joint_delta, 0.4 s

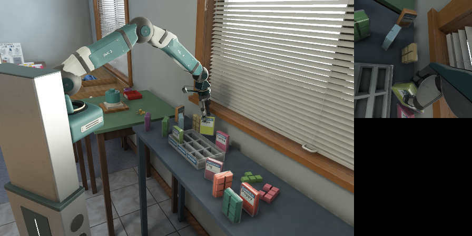R joints 35 55 76 32 -48, 564 -377 127, -38 -28 -88, 91 9 -42, 19, tips 16 27 124, 22 63 126, 4 60 125. Torso joints 777. Base. Camera -582 -727 643, 84 37 -39, 41 -91 2

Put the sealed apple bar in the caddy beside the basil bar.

R543313764371668485t502526491i499481493m500489496
